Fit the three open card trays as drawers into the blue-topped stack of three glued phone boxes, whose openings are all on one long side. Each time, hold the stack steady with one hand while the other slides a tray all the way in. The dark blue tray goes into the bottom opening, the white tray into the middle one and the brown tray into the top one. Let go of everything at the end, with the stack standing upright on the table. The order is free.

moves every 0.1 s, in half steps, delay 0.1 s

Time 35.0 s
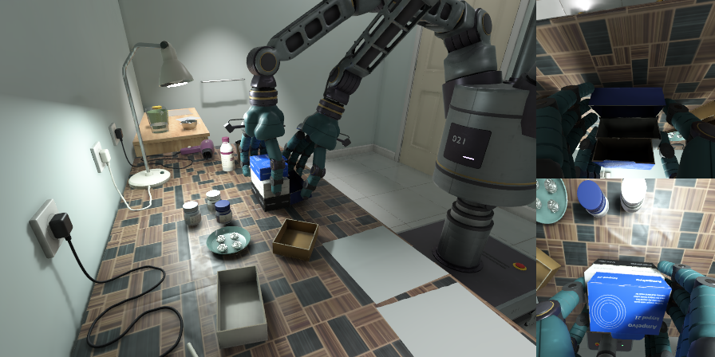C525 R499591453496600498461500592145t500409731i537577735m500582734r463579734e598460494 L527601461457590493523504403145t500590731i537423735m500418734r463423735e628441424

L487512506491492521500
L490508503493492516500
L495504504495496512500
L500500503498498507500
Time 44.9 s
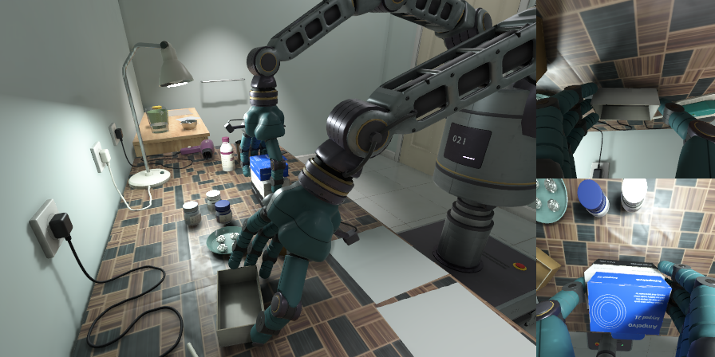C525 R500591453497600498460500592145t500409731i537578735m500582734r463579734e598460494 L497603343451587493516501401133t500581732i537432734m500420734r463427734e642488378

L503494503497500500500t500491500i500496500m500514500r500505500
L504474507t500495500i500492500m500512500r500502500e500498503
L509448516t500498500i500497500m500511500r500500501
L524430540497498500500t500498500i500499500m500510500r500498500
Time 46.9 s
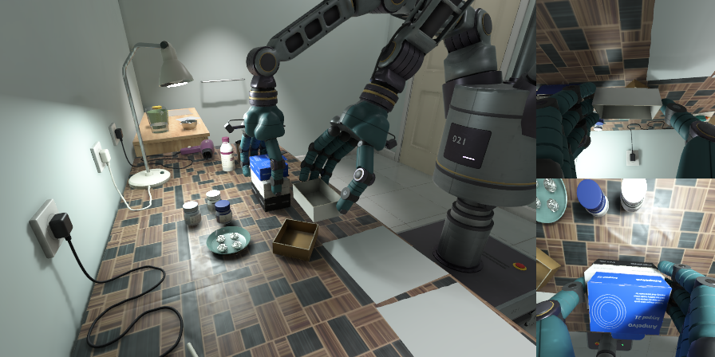C525 R500591453497600498460500592145t500409731i537578735m500582734r463579734e598460494 L546584414454588486529499404136t500587731i537427735m500422734r463427734e649417409

L538522604503496497500
L524518608503494497500
L509516610503494497500
L491512610502496499500
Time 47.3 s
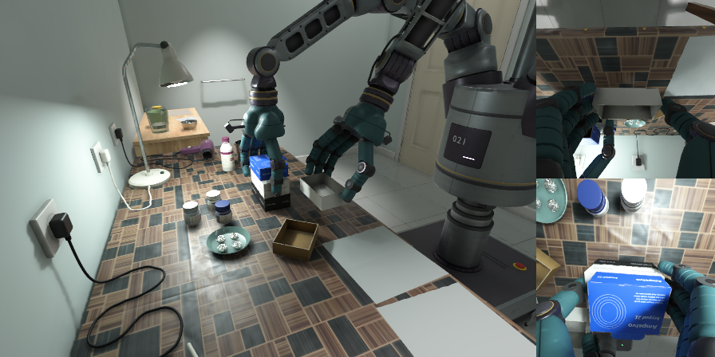C525 R499591453497600498460500592145t500409731i537578735m500582734r463579734e598460494 L551589436455588485533500406136t500587731i537427735m500422734r463427734e644420416

L474504606502496499500
L459496600500496497500
L448492594
L448488575500498500500
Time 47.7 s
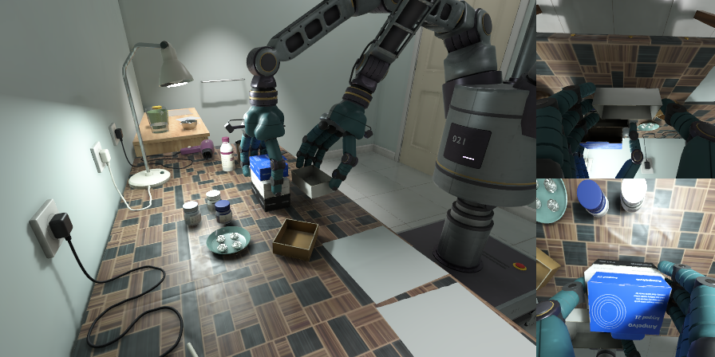C525 R499591453496600498460500592145t500409731i537578735m500582734r463579734e598460494 L543590457457589483536499407136t500587731i537427735m500422734r463427734e636424431

L457488552501498502500
L475488526
R504494499
hold
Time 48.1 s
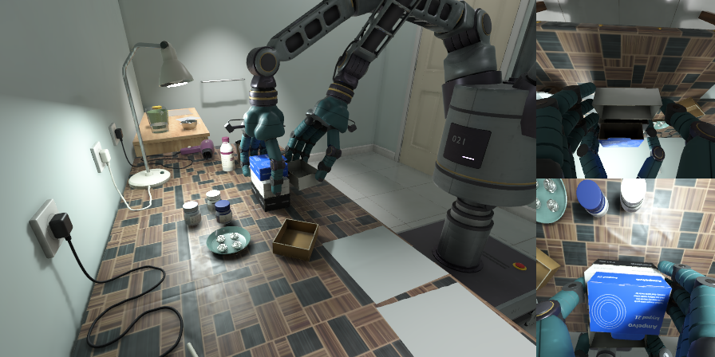C525 R499591453497600498460500592145t500409731i537578735m500582734r463579734e598460494 L537588465458589482537499407136t500587731i537427735m500422734r463426734e633427436

hold
R503496500
L503498500
L503502500497500505500
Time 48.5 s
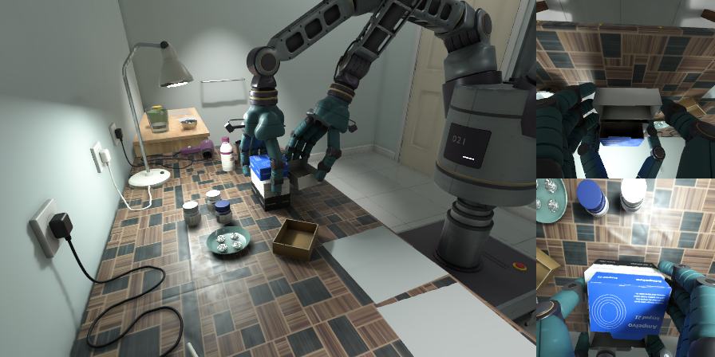C525 R499591453497600498460500592145t500409731i537578735m500582734r463579734e598460494 L537588465457589483537500407136t500587731i537427735m500422734r463426734e633427435

L506508500493502514500
L508514504488502523500
L508518504485504531500
L503520503483504535500
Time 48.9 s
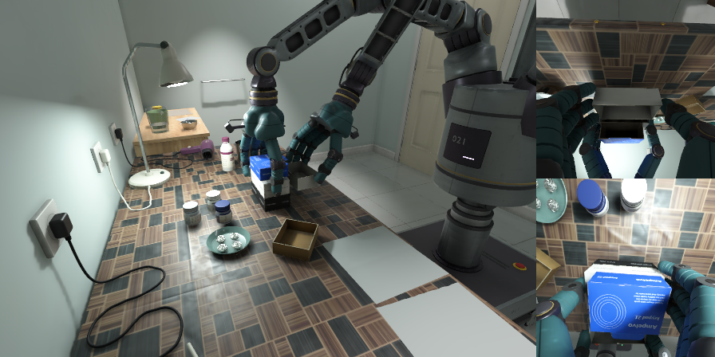C525 R500591453497600498460500592145t500409731i537578735m500582734r463579734e598460494 L537591465445580478536498407136t500587731i537427735m500422734r463426734e631429442

L498524501483506535500
L496524501483506535500
L496520501485504531500
L498514501490504522500
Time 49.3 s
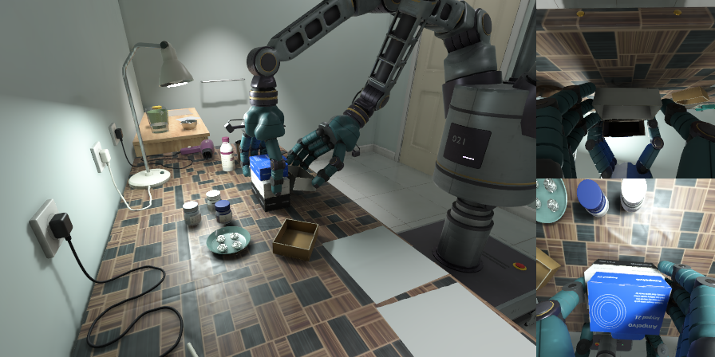C525 R499591453496600498460500592145t500409731i537578735m500582734r463579734e598460494 L536596465427562472533496406136t500587731i537427735m500422734r463426734e624441447

L500504500495502512500
hold
hold
hold
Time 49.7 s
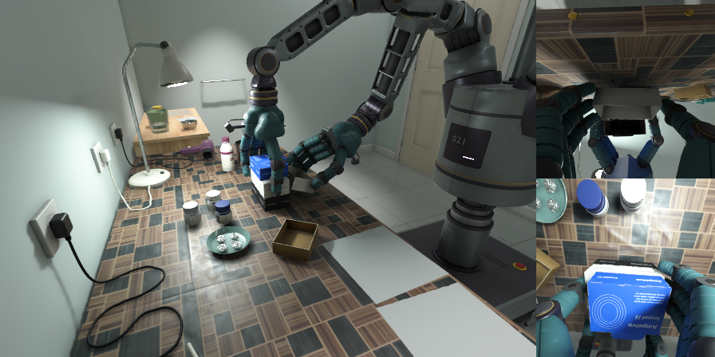C525 R500591453497600498460500592145t500409731i537578735m500582734r463579734e598460494 L535597465424558471533496406136t500587731i537427735m500422734r463426734e623445449

L502496499499500498500
hold
L499496498
L497496497
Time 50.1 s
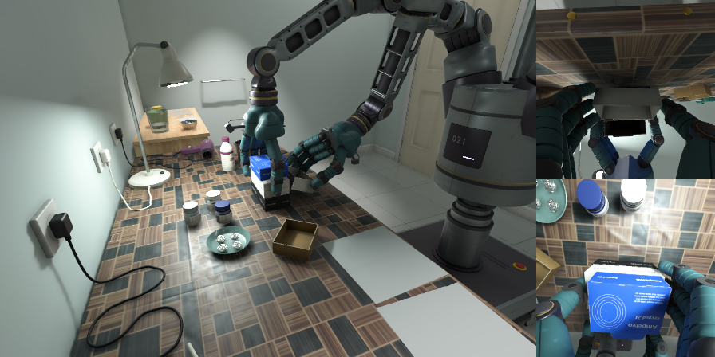C525 R500591453497600498460500592145t500409731i537578735m500582734r463579734e598460494 L535597465424558471533495406136t500587731i537427735m500422734r463426734e623445449

L493496495498500501500
L493496495
L496498498499502498500
L500498500
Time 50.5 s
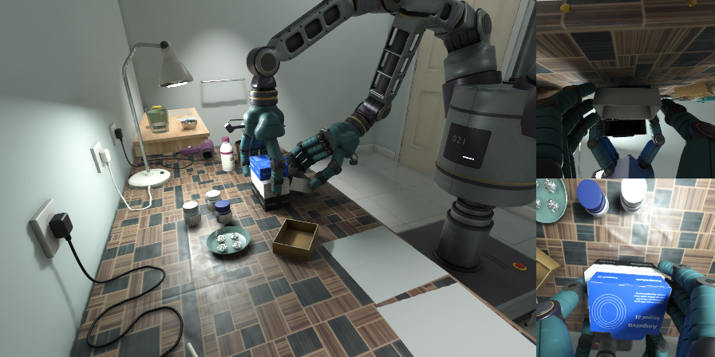C525 R499591453497600498460500592145t500409731i537578735m500582734r463579734e598460494 L533597464424558470532494406136t500587731i537427735m500422734r463426734e623445449

L500498500500504500500
L500498497498506501500
L499498496498506501500
L500498494500506500500
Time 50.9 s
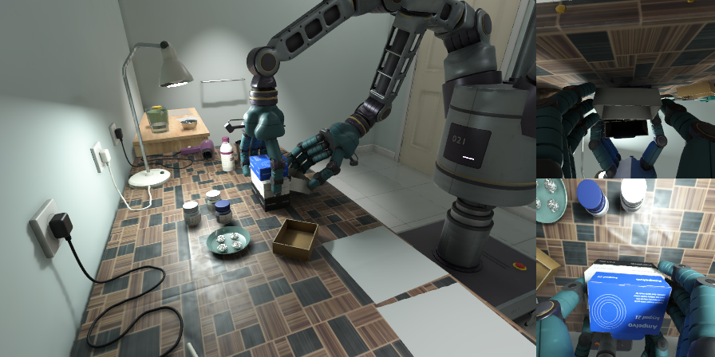C525 R499591453497600498460500592145t500409731i537578735m500582734r463579734e598460494 L533597464423558473529493405136t500587731i537427735m500422734r463426734e623445448

L499496496500506500500
L499496496500506500500
hold
hold
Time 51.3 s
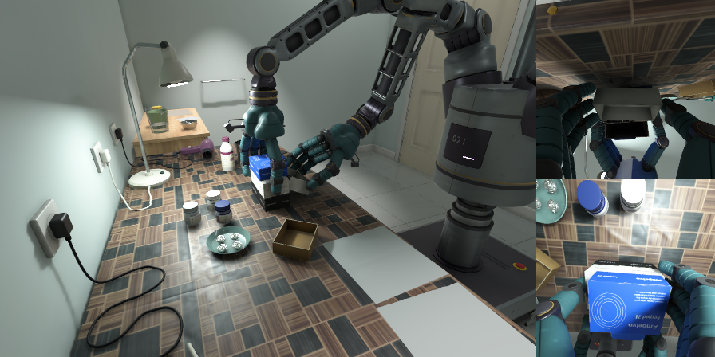C525 R499591453497600498461500592145t500409731i537578735m500582734r463579734e598460494 L533597463422558475526493404136t500587731i537427735m500422734r463426734e623445446

hold
L501496502502498499500
L501496504505496496500
L500496506506496495500
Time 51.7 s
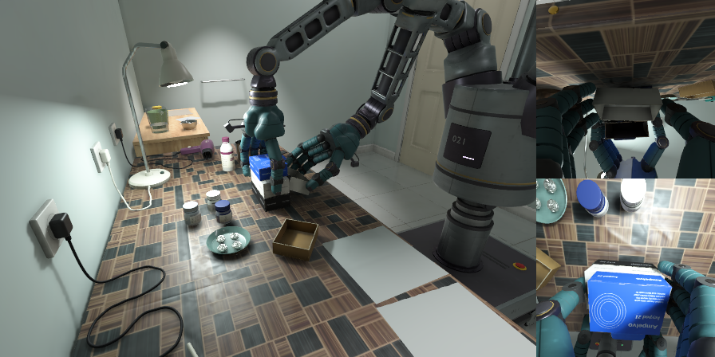C525 R500591453497600498461500592145t500409731i537578735m500582734r463579734e598460494 L533597463423559475527494404136t500587731i537427735m500423734r463426734e623444446

L500496503503498495500
L502496499502500496500
L500496497502504499500
hold
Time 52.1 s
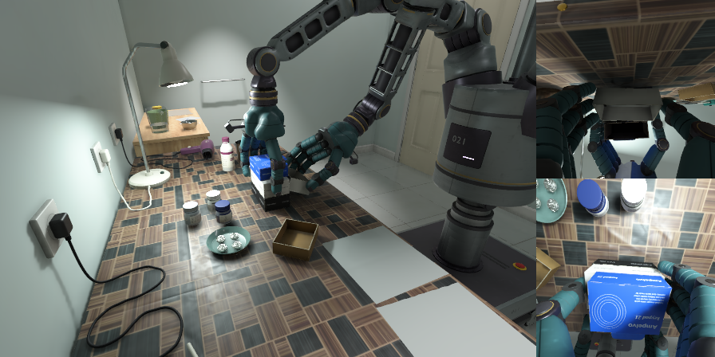C525 R499591453497600498460500592145t500409731i537578735m500582734r463579734e598460494 L532597463425562475528495404136t500588731i537427735m500423734r463426734e624443445

L502496499500502500500
L503496500
hold
hold
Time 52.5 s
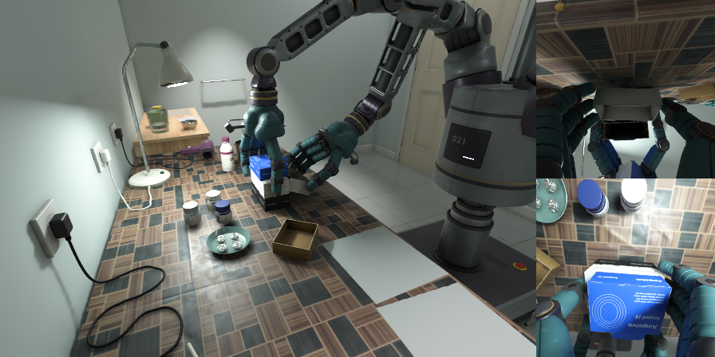C525 R499591453497600498460500592145t500409731i537578735m500582734r463579734e598460494 L532597463425562476527495404136t500588731i537427735m500423734r463426734e624443445

L502496499499502498500
L500496497500504497500
hold
hold
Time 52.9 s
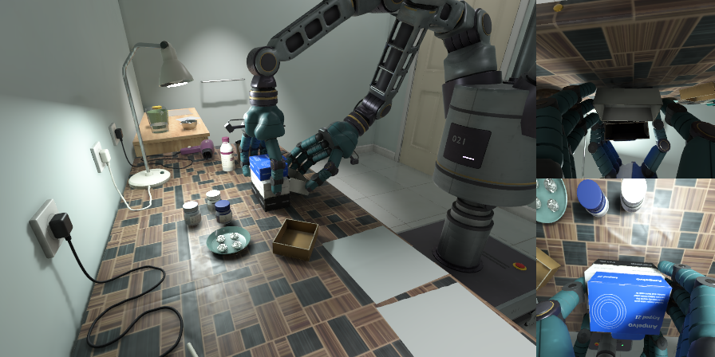C525 R499591453496600498460500592145t500409731i537578735m500582734r463579734e598460494 L532597463425562477526495403136t500588731i537427735m500423734r463426734e624442444

hold
L500492500506500492500
L497486500511498482500
L494480500512496477500
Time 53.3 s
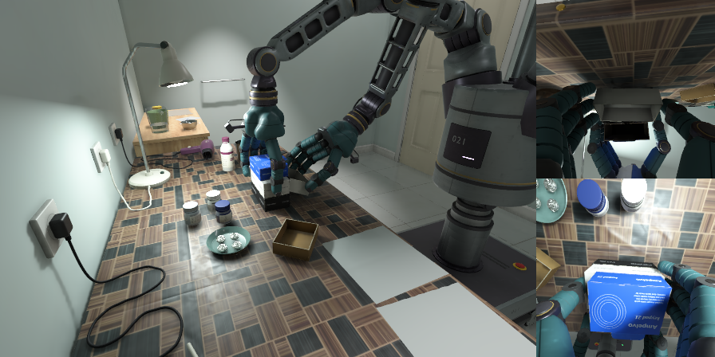C525 R499591453496600498460500592145t500409731i537578735m500582734r463579734e598460494 L532597463429567479526497404136t500588731i537427735m500423734r463426734e626439442

L493478501513494476500
L493478501512492474500
L491476502511492475500
L494482502
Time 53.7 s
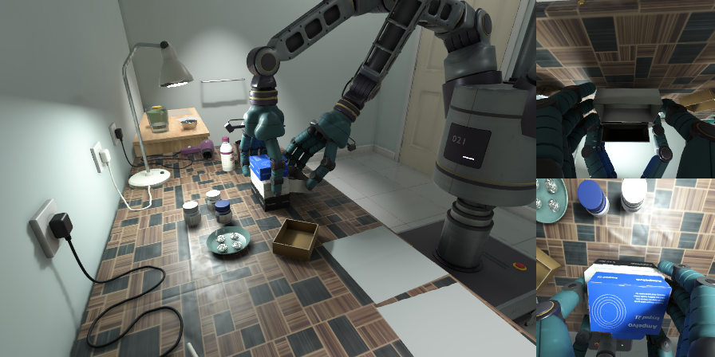C525 R499591453496600498460500592145t500409731i537578735m500582734r463579734e598460494 L531594463443580482530500405136t500588731i537427735m500423734r463426734e630430444

L498490501503498495500
hold
hold
L499494496502500493500
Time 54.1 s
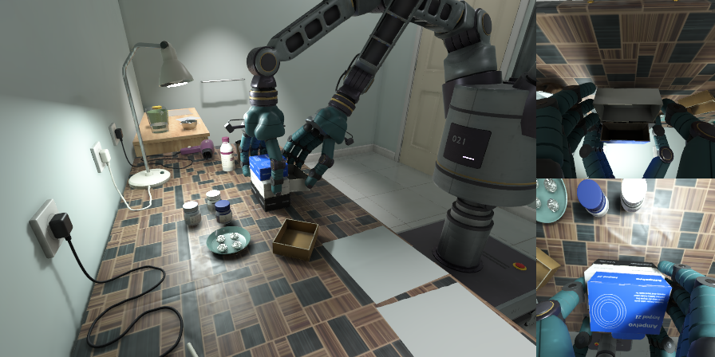C525 R499591453496600498460500592145t500409731i537578735m500582734r463580734e598460494 L530593464445582483531501405136t500588731i537427735m500423734r463426734e631429445

L493488495504500486500e501494517
L486482493504498486500e502496514
L482482494504498489500e497504503
L482486494504498492500e492514488
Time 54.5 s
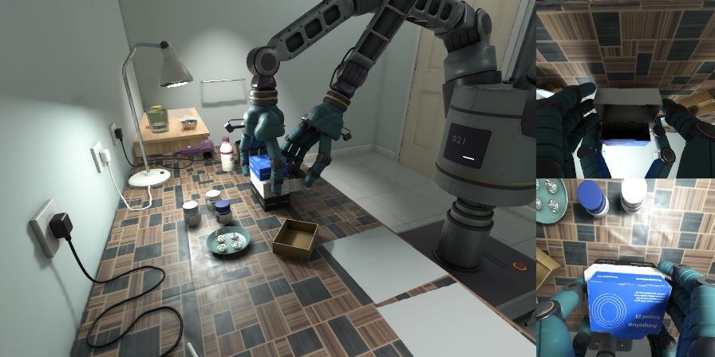C525 R500591453497600498460500592145t500409731i537578735m500582734r463580734e598460494 L528591463452587485532501405136t500588731i537427735m500423734r463425734e632427446

L486490496504498492500e492516481
L495494497e493516485
hold
hold
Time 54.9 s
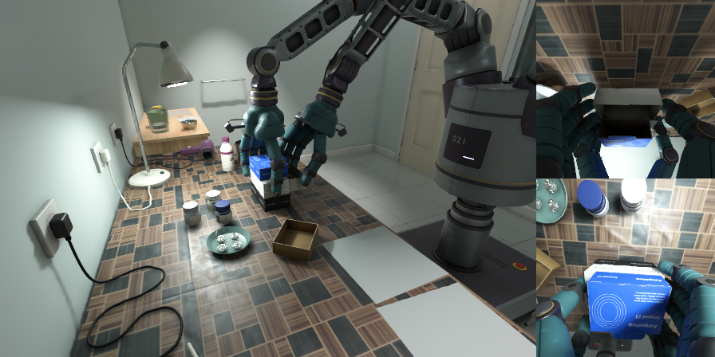C525 R499591453496600498460500592145t500409731i537578735m500582734r463580734e598460494 L526590462456589486532501405136t500588731i537427735m500423734r463425734e631428444

L500496500500500503500
hold
L503496500
hold
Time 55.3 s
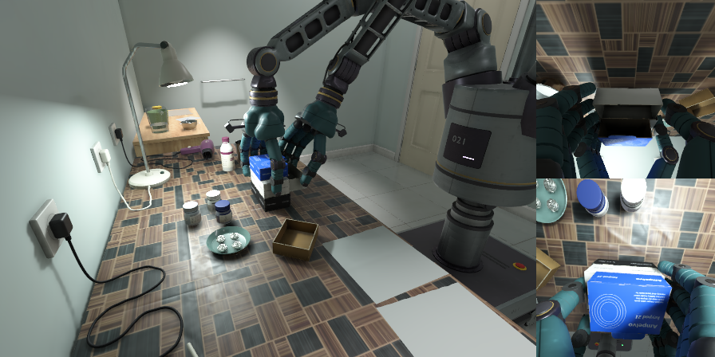C525 R499591453497600498460500592145t500409731i537578735m500582734r463580734e598460494 L526590462455588486532501405136t500588731i537427735m500423734r463426734e631428445

Lm500503500
Lt500499500m500501500
Lt500501500m500499500r500499500
Lt500502500i500498500m500499500r500498500
Lt500502500i500497500m500498500r500497500
Lt500503500i500496500m500497500r500496500
Lt500505500i500492500m500494500r500492500
Lt500507500i500487500m500490500r500488500
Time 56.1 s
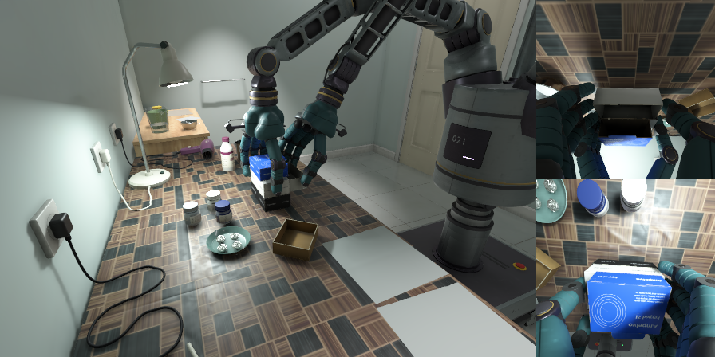C525 R499591453496600498460500592145t500409731i537578735m500582734r463580734e598460494 L526590462455588486532501405142t500590731i537424735m500420734r463422734e631428445

Lt500503500i500488500r500489500
Lt500500501
Lt500498501
hold
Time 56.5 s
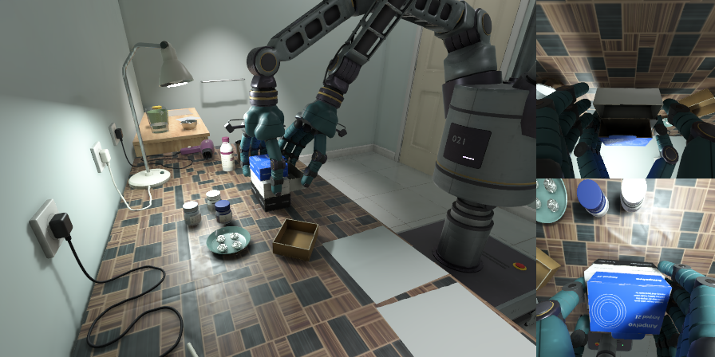C525 R500591453496600498460500592145t500409731i537578735m500582734r463580734e598460494 L526590462455588486532501405153t500593732i537411735m500411734r463411735e631428445

Lt500499500
Lt500499500
L506496500
L526496506
L547494512
L561492522
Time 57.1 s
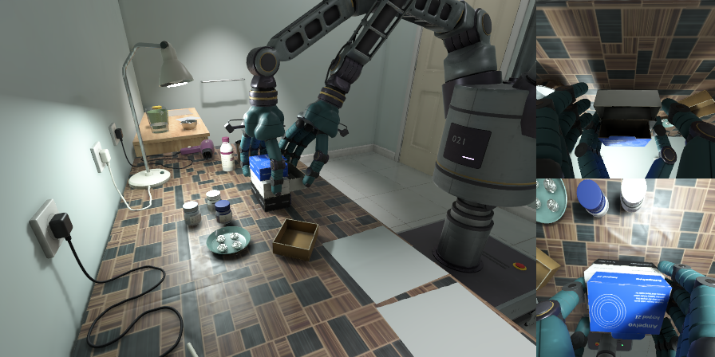C525 R499591453497600498460500592145t500409731i537578735m500582734r463580734e598460494 L531590463455588486532502405153t500592732i537411735m500411734r463411735e633425447

L559492529503500503500e510484499
L528494539509498511500e499504474
L497496549517496517500e489522462
L478498558521496522500e483536452
